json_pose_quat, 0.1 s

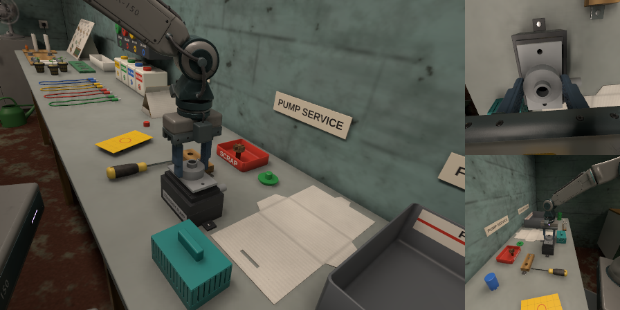R 519 2 107, 0 0 -100, 95 31 0, 53. Base. Camera 403 -480 400, 35 82 -46, 93 -35 10
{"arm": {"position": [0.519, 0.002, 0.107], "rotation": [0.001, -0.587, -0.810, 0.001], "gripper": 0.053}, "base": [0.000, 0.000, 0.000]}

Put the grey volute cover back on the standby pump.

{"arm": {"position": [0.519, 0.002, 0.106], "rotation": [-0.008, -0.586, -0.810, -0.014], "gripper": 0.043}}
